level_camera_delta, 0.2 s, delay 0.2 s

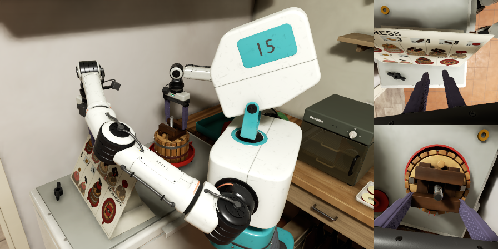R -29 654 1231, 0 100 0, -76 1 65, 99. L -284 536 836, 1 100 0, 76 -1 -65, 30. Base. Camera 861, 2 47 88, 100 -4 0

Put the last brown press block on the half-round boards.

R499509500500500500513 L500500500500500500500 B500500500
